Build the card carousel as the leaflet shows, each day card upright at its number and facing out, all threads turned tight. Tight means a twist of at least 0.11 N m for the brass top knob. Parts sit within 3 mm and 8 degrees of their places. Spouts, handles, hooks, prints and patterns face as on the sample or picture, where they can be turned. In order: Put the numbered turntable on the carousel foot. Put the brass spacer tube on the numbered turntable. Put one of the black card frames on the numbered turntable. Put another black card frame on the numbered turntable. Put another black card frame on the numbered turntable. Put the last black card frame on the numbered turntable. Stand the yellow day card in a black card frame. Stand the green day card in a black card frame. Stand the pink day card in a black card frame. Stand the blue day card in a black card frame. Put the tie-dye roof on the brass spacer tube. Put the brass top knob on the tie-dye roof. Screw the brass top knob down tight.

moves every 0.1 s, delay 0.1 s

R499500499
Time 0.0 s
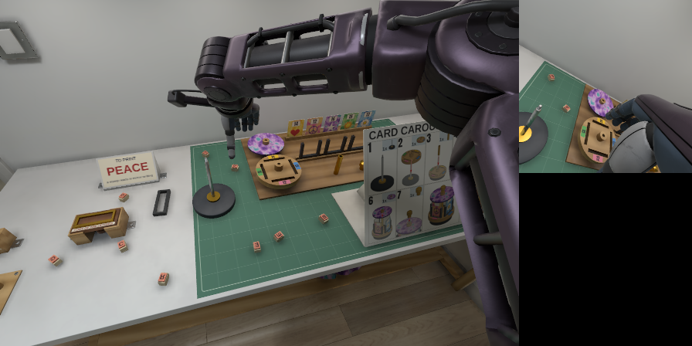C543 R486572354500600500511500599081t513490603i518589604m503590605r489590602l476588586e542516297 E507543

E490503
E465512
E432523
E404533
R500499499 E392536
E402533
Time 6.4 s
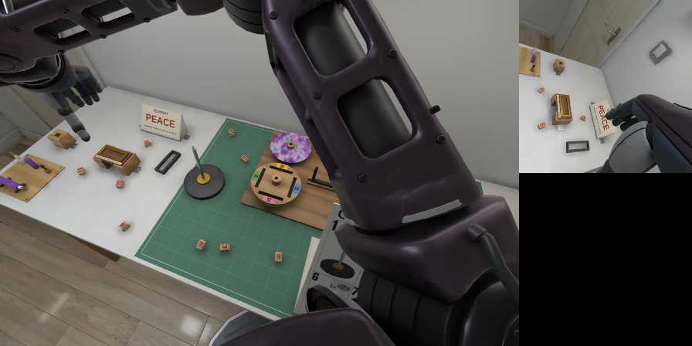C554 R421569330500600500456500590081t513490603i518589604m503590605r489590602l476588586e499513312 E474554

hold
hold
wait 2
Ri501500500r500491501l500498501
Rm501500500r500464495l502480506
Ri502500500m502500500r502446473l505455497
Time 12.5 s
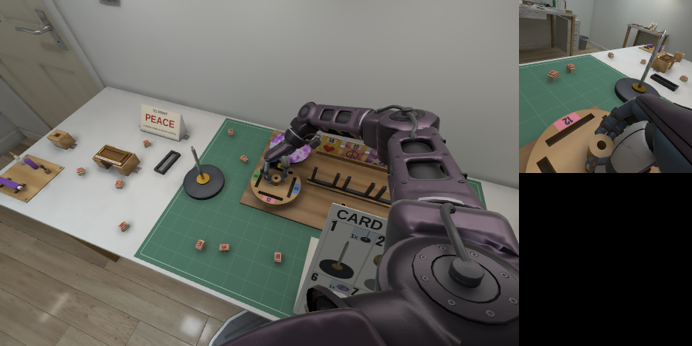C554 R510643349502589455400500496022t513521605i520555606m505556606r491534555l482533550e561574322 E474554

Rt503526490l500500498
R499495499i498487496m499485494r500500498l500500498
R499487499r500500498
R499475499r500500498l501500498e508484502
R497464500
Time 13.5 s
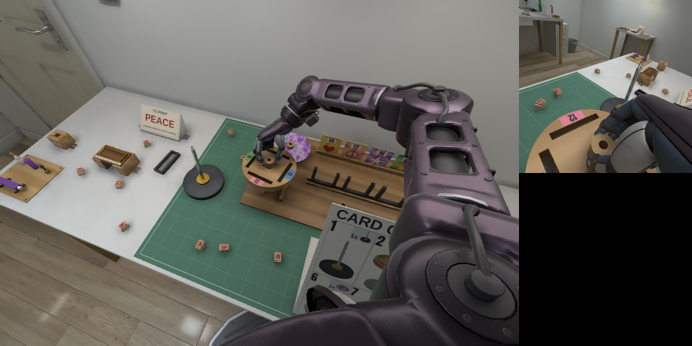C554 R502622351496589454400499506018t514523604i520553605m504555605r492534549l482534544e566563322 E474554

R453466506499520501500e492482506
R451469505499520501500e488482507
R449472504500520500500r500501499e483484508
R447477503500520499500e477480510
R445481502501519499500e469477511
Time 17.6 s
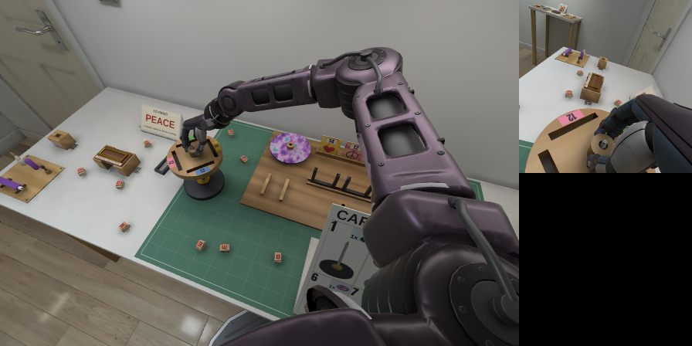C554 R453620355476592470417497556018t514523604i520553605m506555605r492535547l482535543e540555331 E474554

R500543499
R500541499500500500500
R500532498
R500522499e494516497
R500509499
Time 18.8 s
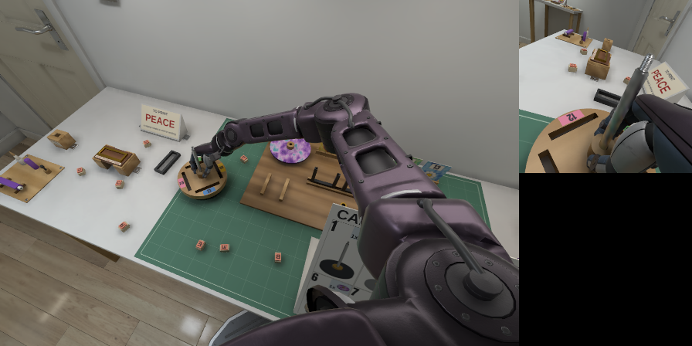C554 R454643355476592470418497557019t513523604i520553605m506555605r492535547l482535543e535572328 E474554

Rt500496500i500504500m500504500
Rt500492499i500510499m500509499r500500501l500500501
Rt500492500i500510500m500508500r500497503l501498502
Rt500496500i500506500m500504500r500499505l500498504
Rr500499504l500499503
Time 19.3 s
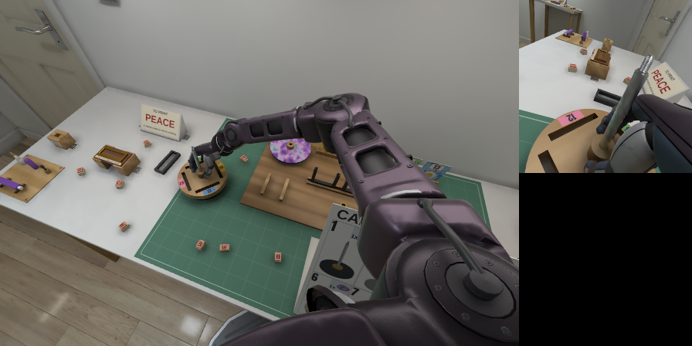C554 R454643355476592470418497557035t513515604i520562605m506564605r492535548l482534544e535572328 E474554

Rl500500502
Rt499501500r500500502l500501503
R501496500
R503489502r500500502l500500501
R506478506r500500502l500500501
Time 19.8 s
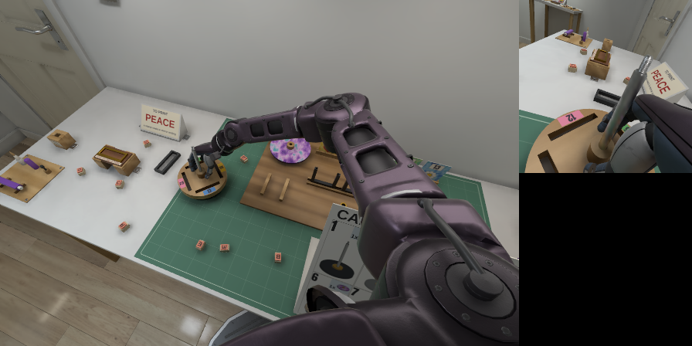C554 R454642355476592470418497557037t512515604i520564605m506564605r492534553l482534549e535571328 E474554

R510467509
R517460510501498499500l501499501
R527458508502496499500
R538464503503493498500
R548475496504490498500e542484493
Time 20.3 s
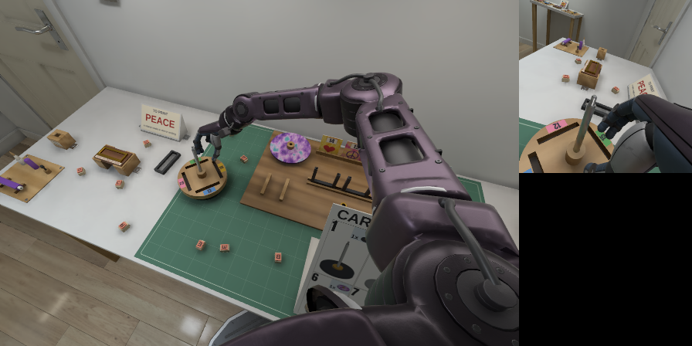C554 R463625360478593471416497554037t512515604i520564605m506564605r492534555l482533550e544563329 E474554

R553485490505488497500
R554492486506488497500
R555495483506487497500
R555498481506487498500
R555499479506486498500
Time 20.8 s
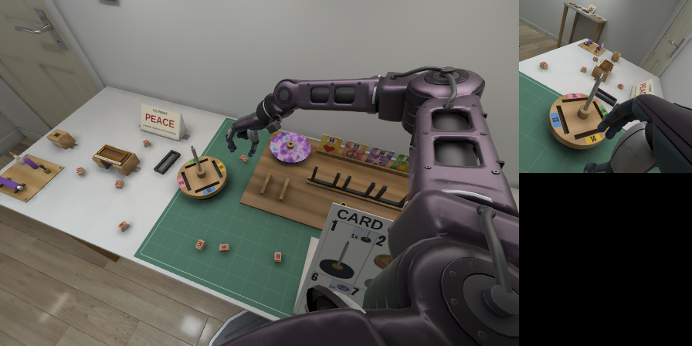C554 R489619355487596477407497536037t512515604i520564605m506564605r492534555l482533550e565557323 E474554

R554501478506486498500
R552502477505486497500
R552504475505486498500
R552505474506486498500
R552506472506486498500
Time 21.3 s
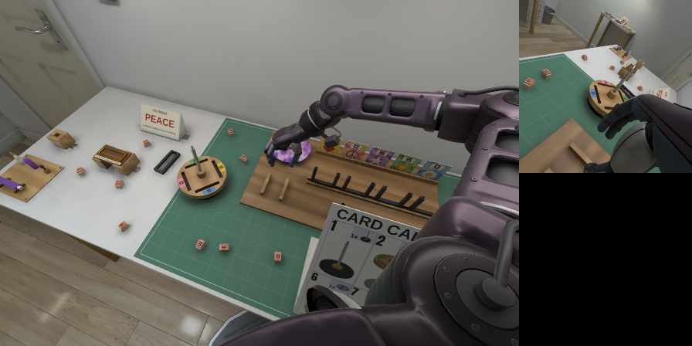C554 R515620345495599485401497513037t512515604i520564605m506564605r492534555l482533550e585557310 E474554

R550506472506486498500
R549508471506486499500
R548509470506486499500
R547510470505487499500
R541509472504488499500
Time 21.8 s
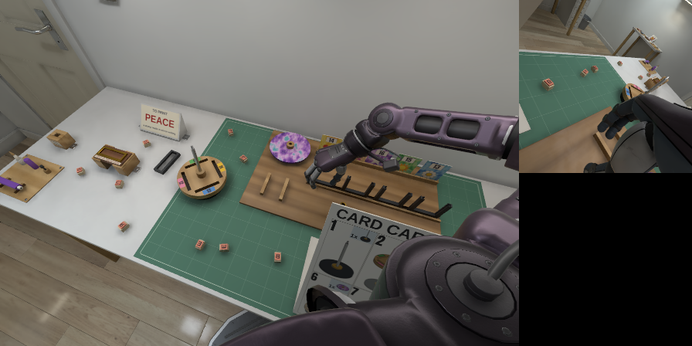C554 R540624331499600495401498490037t512515604i520564605m506564605r492534555l482533550e599554292 E474554

R533509477504490499500
R521510485503493499500
R510514493
R502513499
R499508501
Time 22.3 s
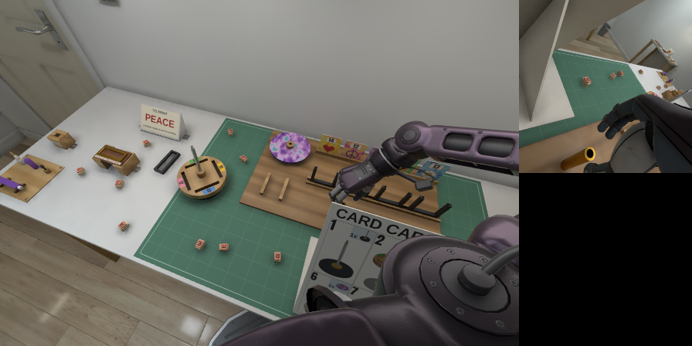C554 R553630323500600500402500478037t512515604i520564605m506564605r492534555l482533550e603551283 E474554

hold
hold
hold
R498506500t500505500i500495500m500495500
R497513500
R498517499i500495500m500495500
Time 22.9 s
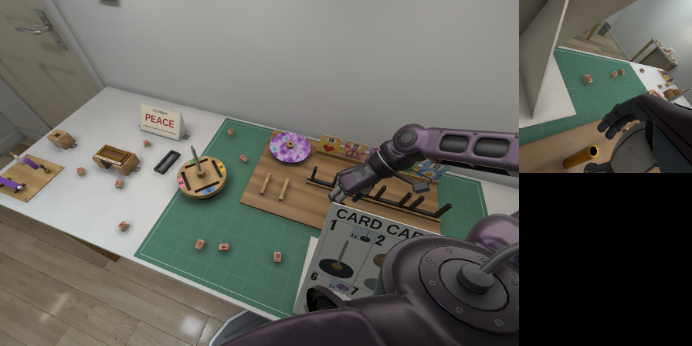C554 R552632324500600500402500478035t512516604i520563605m506563605r492534555l482533550e603552284 E474554

R499516500t500504500i500495500m500495500
R499510499t500504500i500495500m500495500
Ri500495500m500495500
R499500499t500504500i500495500m500495500
Rt500504500i500495500m500495500
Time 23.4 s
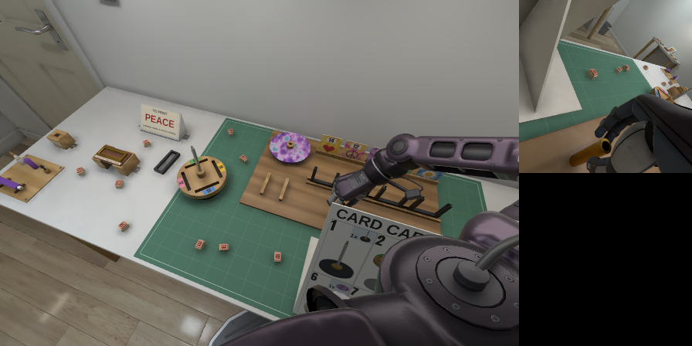C554 R552638323500600500402500478020t512522604i520555605m506555605r492534555l482533550e601553287 E474554

Rt500504500i500495500m500495500
Rt500504500i500495500m500495500
Rt500499500i500494500m500499500
Rt500499500i499494500
Rt500503499i499498499m499498499
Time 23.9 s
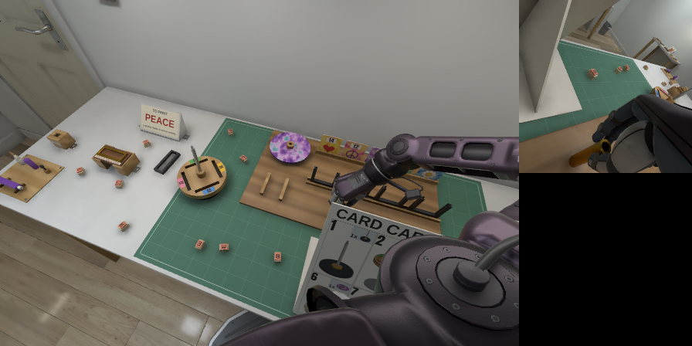C554 R552638323500600500402500478011t513525605i521548606m506550606r492534555l482533550e601553287 E474554

Rt501510498i499498499m499495498
Rt501512497m499494498r500500497l500500498
Rt501512497i499497499m500494498
Ri499495498m500493497
R498500500t500510497r500500498l501500498
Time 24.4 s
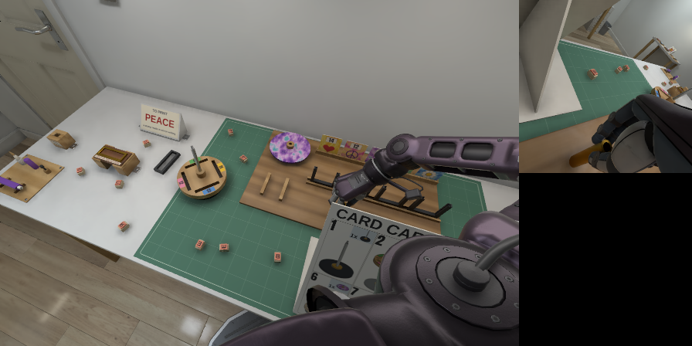C554 R552638323500600500402500478008t513527604i520546606m505550606r492534553l482533548e601553287 E474554

Rr500500498
Ri499497498r500500498l501500498
R499500500
Rr500500498l500500498
hold
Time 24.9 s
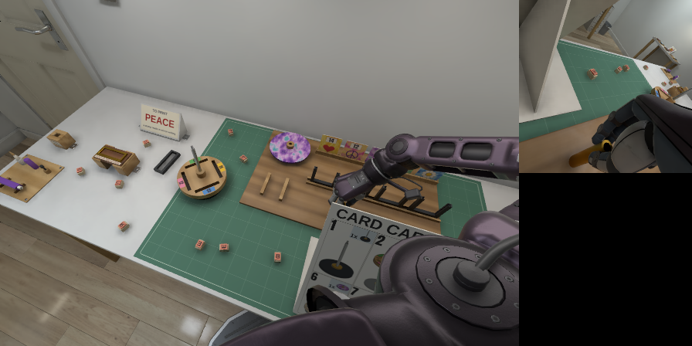C554 R552638324500600500402500478008t513527604i520546605m505549606r492533550l483533546e601553288 E474554

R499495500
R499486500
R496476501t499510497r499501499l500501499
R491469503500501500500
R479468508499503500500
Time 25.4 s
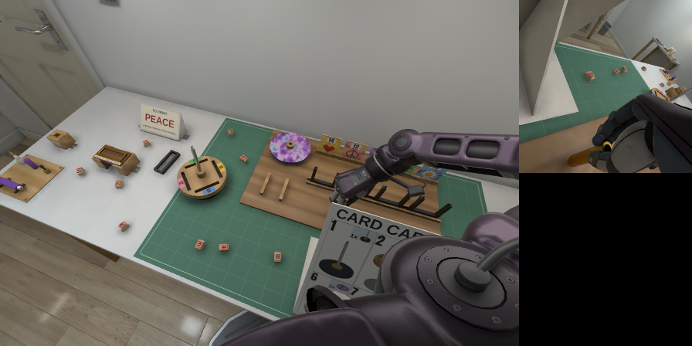C554 R552633324500600500402500478007t513528604i519544604m505550606r492534549l483533544e602552285 E474554

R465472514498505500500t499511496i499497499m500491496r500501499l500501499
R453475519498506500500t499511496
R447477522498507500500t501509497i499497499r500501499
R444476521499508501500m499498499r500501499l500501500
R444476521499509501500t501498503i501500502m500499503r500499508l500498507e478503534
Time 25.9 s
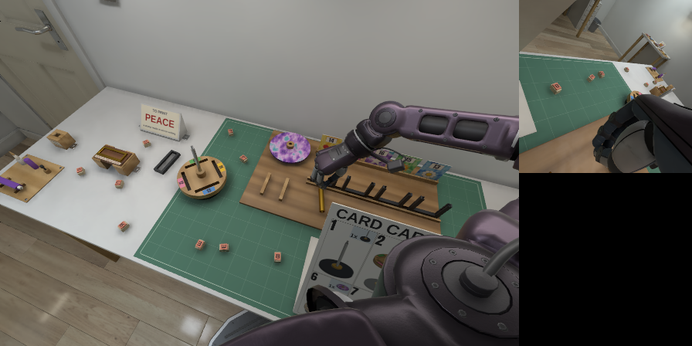C554 R535620331500600497401500486000t512535602i519542603m506543603r492535547l482535543e599553292 E474554

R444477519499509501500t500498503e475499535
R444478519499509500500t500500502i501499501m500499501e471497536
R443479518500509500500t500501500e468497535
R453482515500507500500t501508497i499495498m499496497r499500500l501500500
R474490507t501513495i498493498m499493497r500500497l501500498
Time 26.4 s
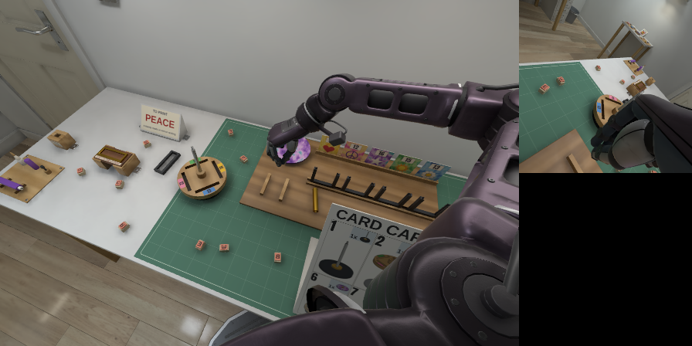C554 R508609341499600496400500501000t512534605i520543606m505542605r492534555l482533550e586554309 E474554

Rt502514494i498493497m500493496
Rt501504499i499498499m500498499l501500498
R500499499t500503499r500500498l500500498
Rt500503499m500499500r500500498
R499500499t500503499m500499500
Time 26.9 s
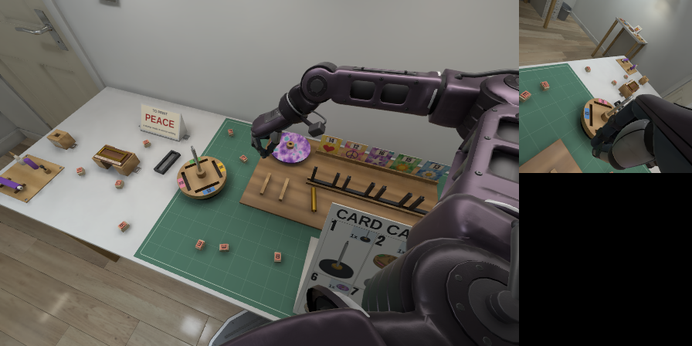C554 R501606343499600496400499504000t513536604i520542605m505541605r492534552l483533547e581553313 E474554

R503501498t500497500i501504501m501505501r500500501l500500501
R509506496501501500500t500488500i502514501m500514500r500501503l500500503
R519516494503501500500t500483500i501517500m500517500r500500503
R528527491504501500500i500514499m500514500r500501503
R535534490505502501500m500508500r500500502l500500501
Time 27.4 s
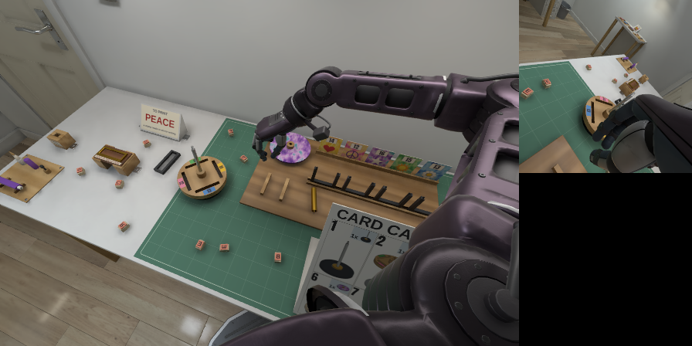C554 R505609342499600497400499504014t513526604i521553606m506553605r492534553l482533549e584554311 E474554

R538537489506502501500i499503500
R540538489506502500500
R539538489506502499500
R538538489506503498500
R537537490505503498500
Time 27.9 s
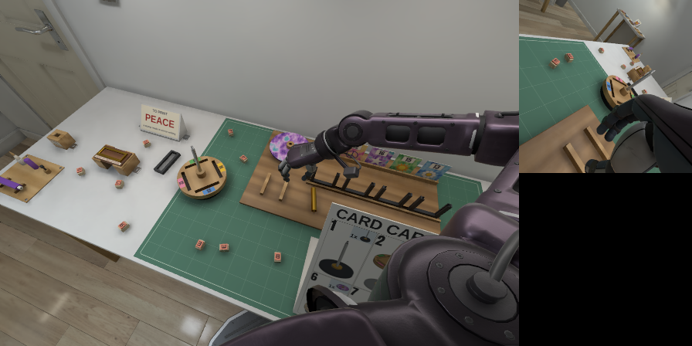C554 R525629337498600508400498508030t513518604i520561605m506561605r492534555l482533550e596556297 E474554

R533533491504502498500
R525528494504502498500
R513523497
R504517499
R499509499
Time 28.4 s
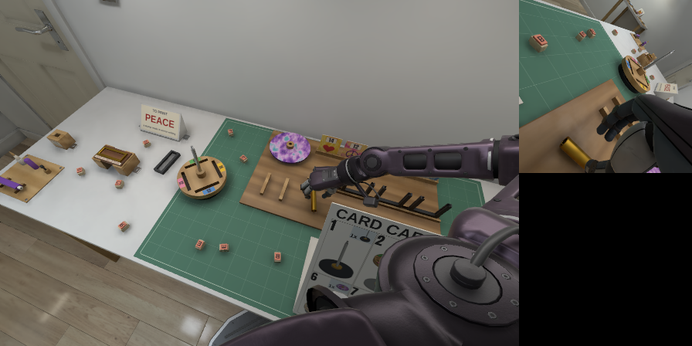C554 R538642334501599514401500511030t513518604i520561605m506561605r492534555l482533550e598557294 E474554

hold
R498500499
hold
hold
R498504500
R498512500500499500500
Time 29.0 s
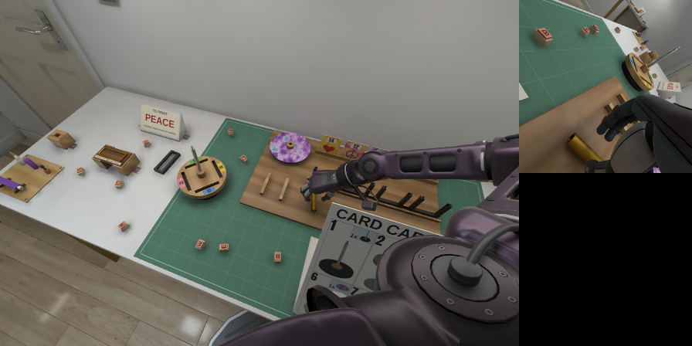C554 R538645334501599514401500511030t513518604i520561605m506561605r492534555l482533550e597558295 E474554

R498517499
R498517499
R499511499
R499505500
hold
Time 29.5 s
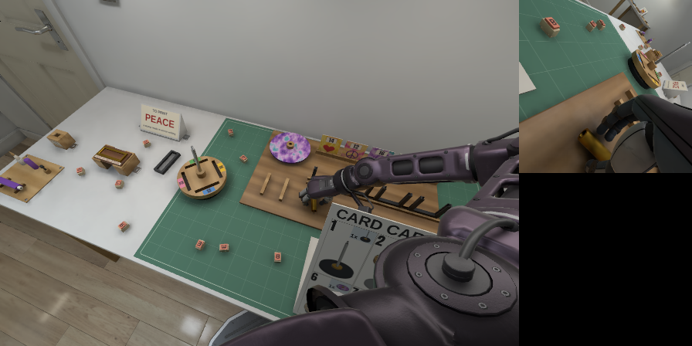C554 R538652334501599514401500510030t513518604i520561605m506561605r492534555l482533550e595560298 E474554

hold
Rt500502500i500497500m500498500
Rt500504500i500495500m500495500
Rt500504500i500494500
R499500499t500504500i500494500m500495500
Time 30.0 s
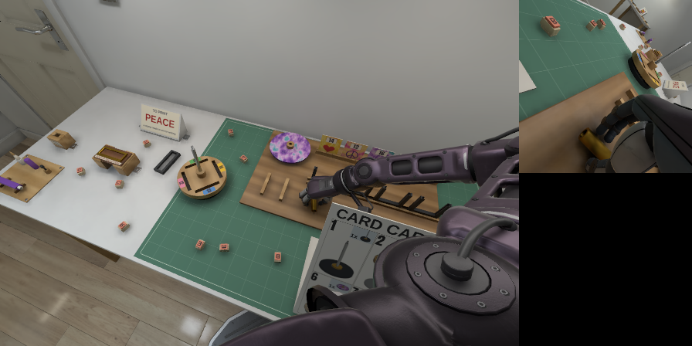C554 R538652334501599514401500510025t513520604i520559606m506558605r492534555l482533550e595561298 E474554

Rt500503500i500493499m500495500
Rt500503500i500493499m500495500
Rt500503500i500493499m500495500
Rt500503500i500495500m500495500
Rt500501500i500495500m500495500
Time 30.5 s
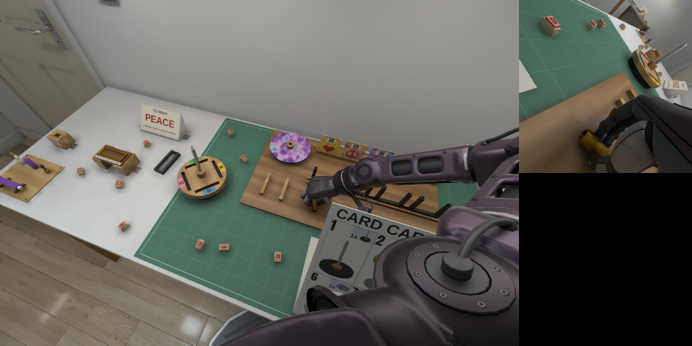C554 R538652334501599514401500510014t513524604i520551605m506551606r492534555l482533550e595561298 E474554

Rt500499500i499494500m500500499
Rt500506499i499497499m500497499
Rt501514496i498495497m499494497r500500498l501501498
Rt502521493i498492496m499491496
Rm499491495r500500497
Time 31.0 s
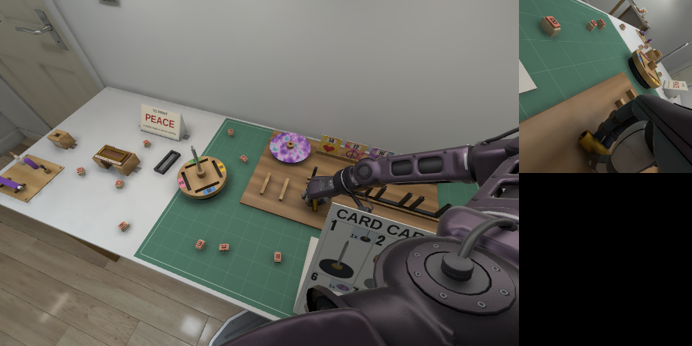C554 R538652334501599514401500510011t513525604i520549605m505549605r492534554l482533549e595561298 E474554

Ri499491496m499490495l500500498
Ri499491497r500500498
Rm500491496r500500498l500500498
hold
Rt501519493r500500498l500501498
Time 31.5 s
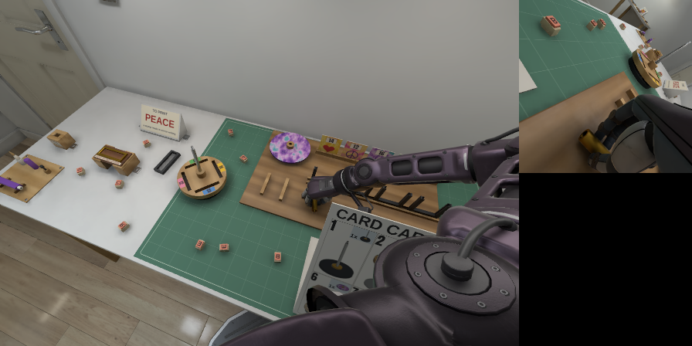C554 R538652334501599514401500510010t513526604i520549605m505548605r492534551l482533546e595561298 E474554

R499496500
R499490500r500500498l500501498
R497480500
R494471500
R488465503m499490495r499501499
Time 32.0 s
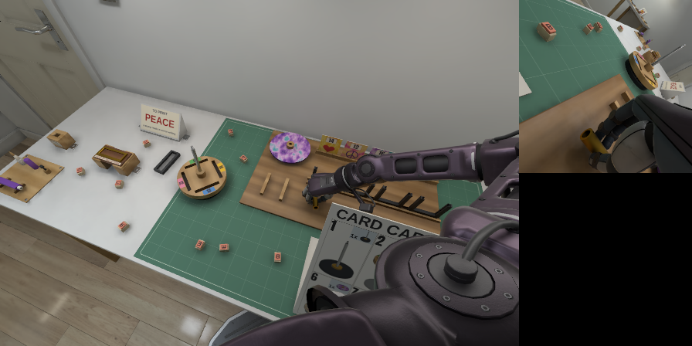C554 R537647334501599514401500510010t512526604i520549605m506548605r492534549l482535543e596559296 E474554

R481463506
R479468507
R482477506
R489487503
Rt503518493r500501499
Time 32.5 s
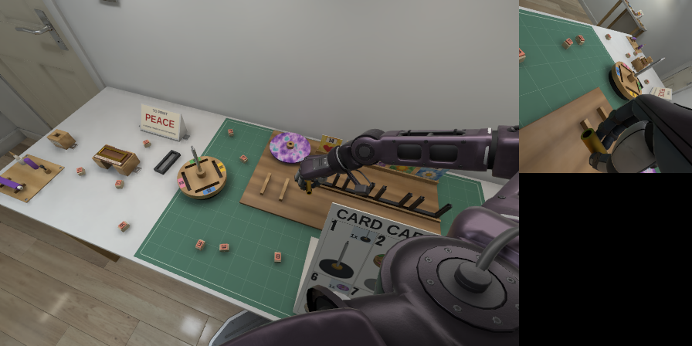C554 R530633337502599514401500510010t512526604i520549605m506548605r491535548l482535543e597556295 E474554

hold
hold
hold
R495497501498501502500
R492494502496503505500
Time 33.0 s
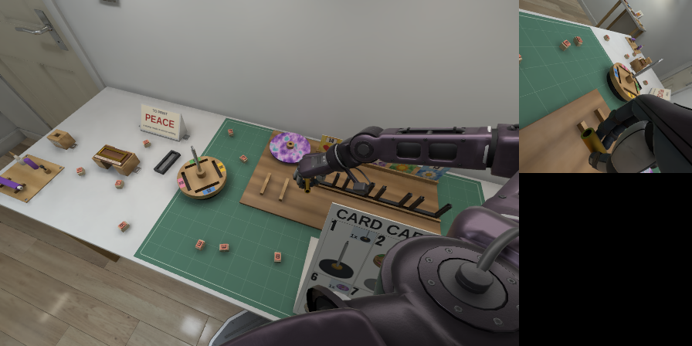C554 R529632337501599514401500510010t513527604i520549605m506548605r491536547l482535543e597556295 E474554

R487490505494506508500
R484488506492508511500
R481486508491508513500
R481485508491508513500
R480485508490509512500
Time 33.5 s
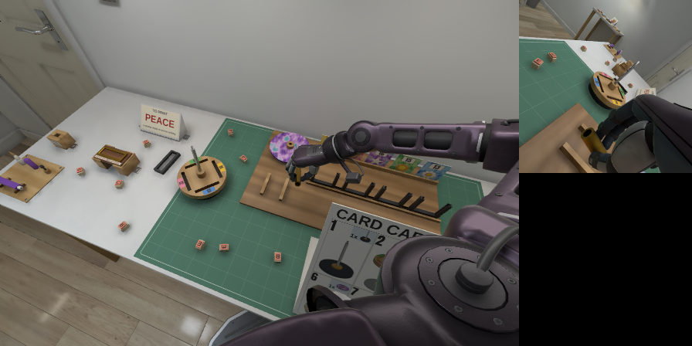C554 R522627340486599502403485522010t513527604i520549605m506548605r491536547l482535543e596556297 E474554

R479485507489509512500
R479486507489509511500e493500511
R478485507489509511500
R477485508489510510500
R476485507488510510500
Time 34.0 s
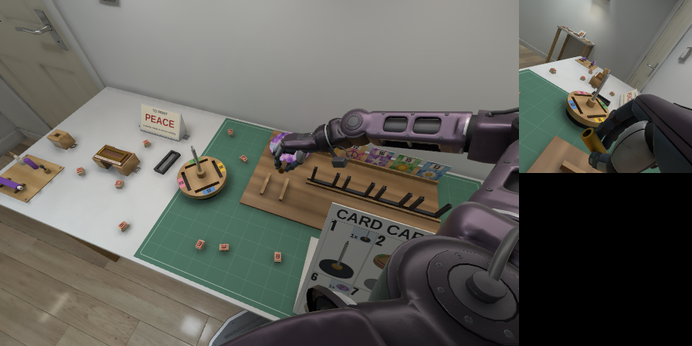C554 R512619343466593488412473540010t513527604i520549605m506548605r491536547l482535543e593557301 E474554

R475485508488510509500
R474484508487510508500
R472484508487510507500
R471484508486510506500
R470485507486510506500
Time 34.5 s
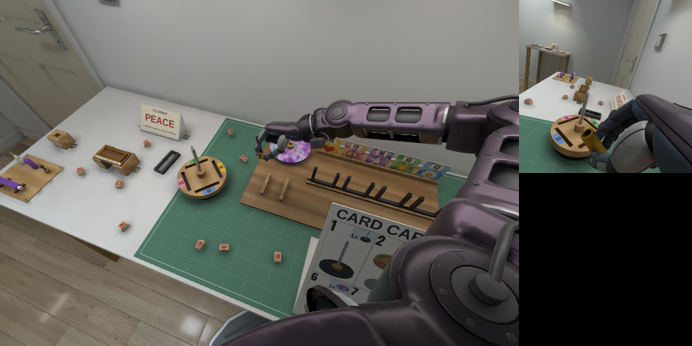C554 R499612347450583475425473560010t513526604i520549605m506548605r491536547l482535543e588558307 E474554

R470485507486510505500
R469485507486510505500
R469485507486510505500
R469487506487511506500t503517494i498490496
R468487506487511507500
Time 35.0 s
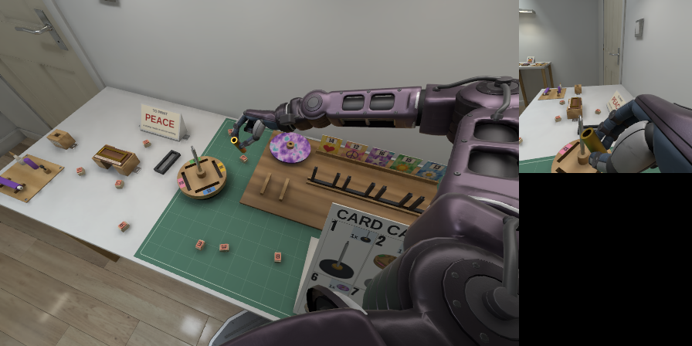C554 R484604351438571466439484577010t513526604i520549605m506548605r491536547l482535543e579556315 E474554

R469488505488512507500
R470489505489513507500
R471490503491513508500
R471490502492514509500
R472491502493514509500
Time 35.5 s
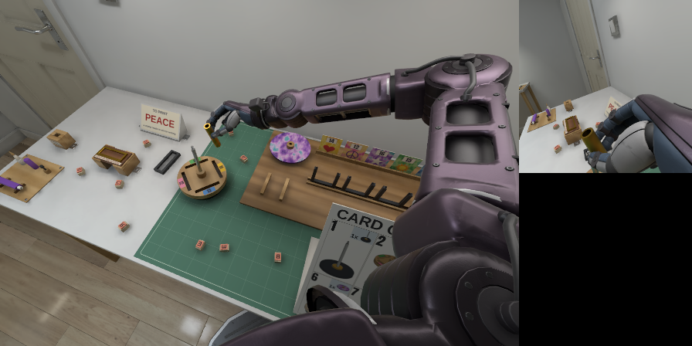C554 R468599354423555468458493590010t514526604i521549605m506548605r491536547l482535543e569551322 E474554

R473492502493515508500e474488511
R475494501494514508500e475490510
R477496501496513507500e476494509
R484502500497509505500e484504506
R491510499498505502500
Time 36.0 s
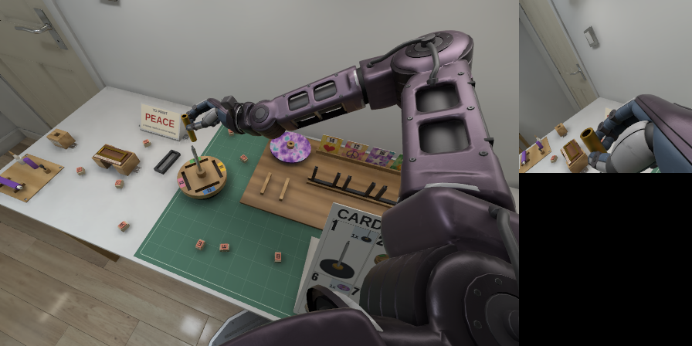C554 R456595356411542482480498598010t514526604i521549605m506548605r491536547l482535543e557547327 E474554

R497509499499502501500
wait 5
R500499498
hold
hold
hold
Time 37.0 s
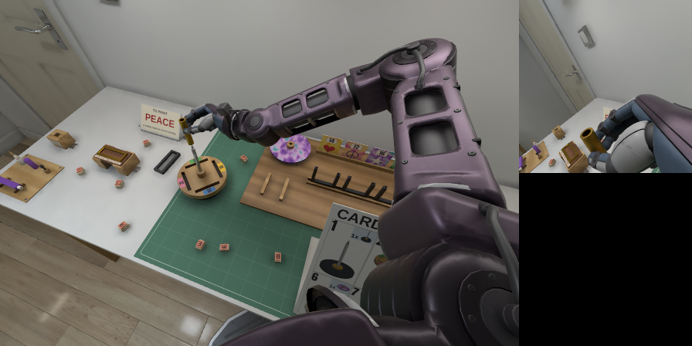C554 R455598356410540484483500599010t514526604i521549605m506548605r491536547l482535543e555550328 E474554

R500502499501500501500t501518494
R501504499502500502500
R501506499502501503500
R501504500502501503500
R500503499501500502500
hold
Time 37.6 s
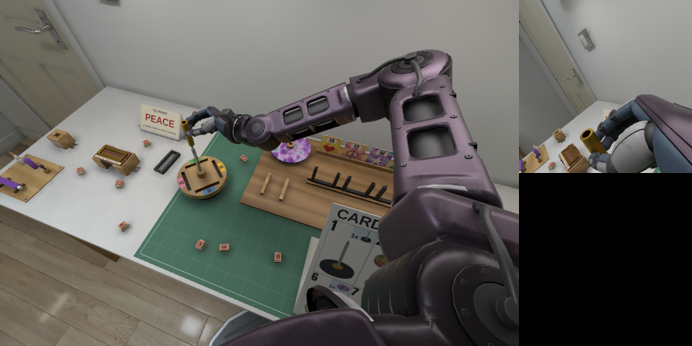C554 R455600356408537486484497599010t513526604i520548605m506548605r491536547l482535543e556554327 E474554

R499501498
hold
R499503498
R499505499
R500507499
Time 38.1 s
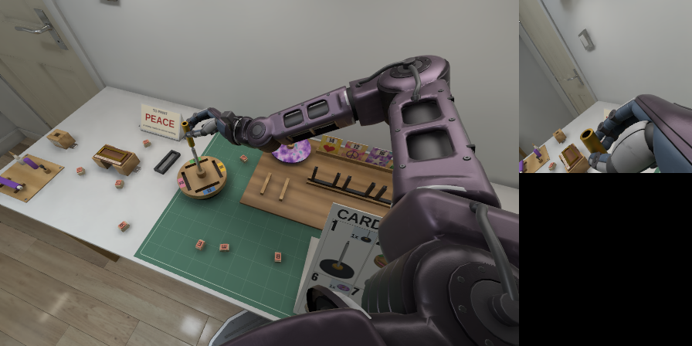C554 R455601356408537486483496599010t513526604i520548605m506548605r491536547l482535543e556555327 E474554

R500506499
hold
hold
hold
R499502498
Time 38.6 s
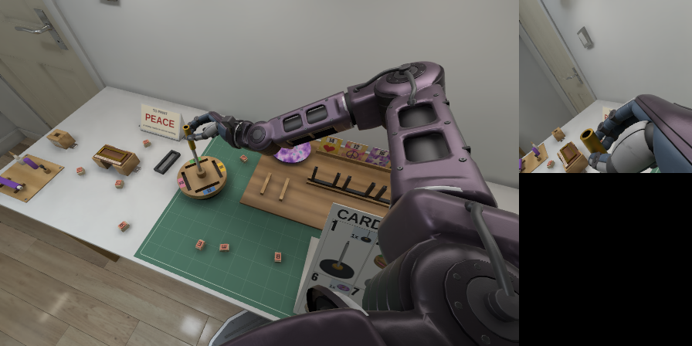C554 R455603356408537486483497599010t513526604i520548605m506548605r491536547l482535543e556557327 E474554

R499504497
R499504497
hold
R499500499
hold
hold
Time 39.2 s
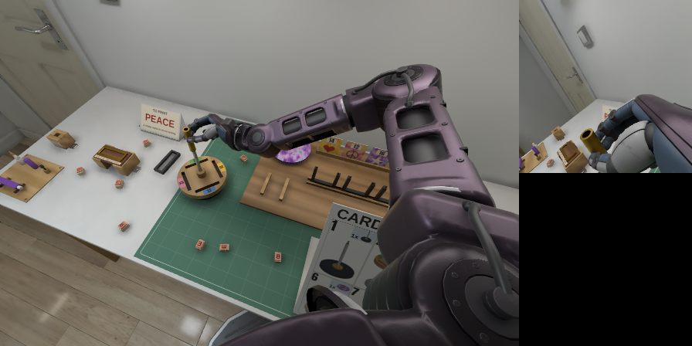C554 R455605356408537486483496599010t513526604i520548605m506548605r491536547l482535543e555558327 E474554

R500507499498500499500
R500515500497500499500t503519494
R499526500497500499500
R499533500
R500538499
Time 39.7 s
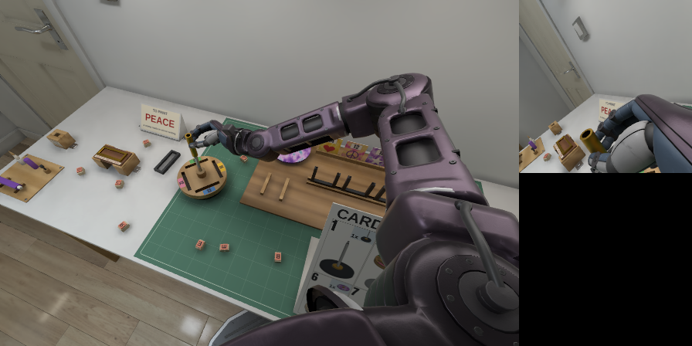C554 R455612356408537484483500599010t513526604i520548605m506548605r491536547l482535543e554562327 E474554

R500538499
R500533499
R499524499
R500512499
R500504499
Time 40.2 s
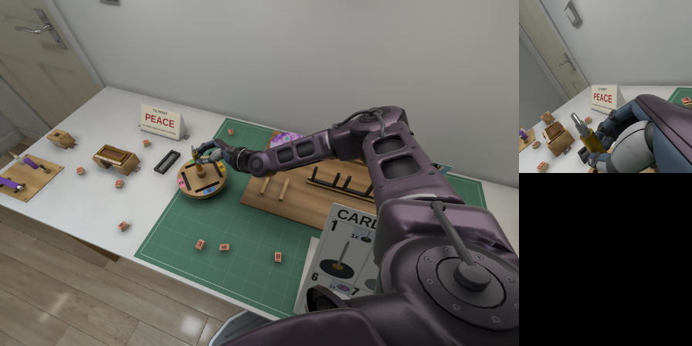C554 R455628356409537484483500599010t513526604i520548605m506548605r491536547l482535543e552575325 E474554

hold
hold
Rt501510497i499496498m499495498
Rt499500500i500499500m500499500
Rt500498500i500502500m500502500
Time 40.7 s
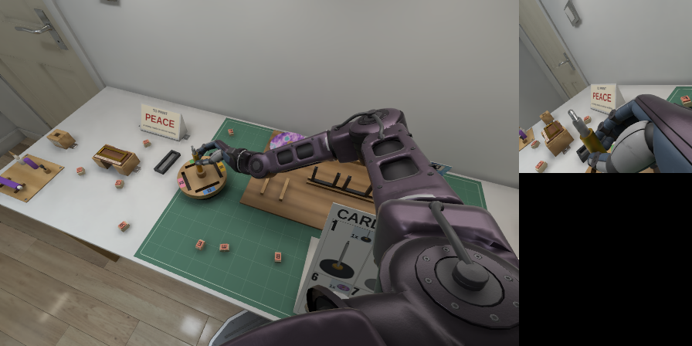C554 R455628356408537484483500599011t513525604i521549605m506548605r491536547l482535543e551576325 E474554

Rt500496500i500504500m500504500
Rt500492500i501511500m500511500r500500501l500500501
Ri500509500m500510500r500497503l500499503
Rt500498500i499506500r500499505
Rr500499503l500499504
